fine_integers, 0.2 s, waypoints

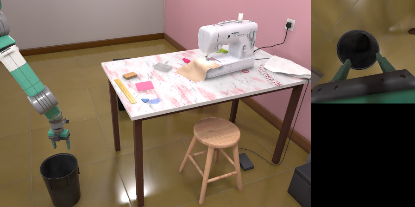R 217 -9 422, 0 0 -100, 36 -93 0, 75. Base. Camera -687 -1092 1530, 76 38 -52, 45 -89 0
21671,-945,42212,30849,5828,20,7461,0,0,0

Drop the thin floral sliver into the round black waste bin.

22228,-908,42993,30880,5839,-14,7461,-38,20,4
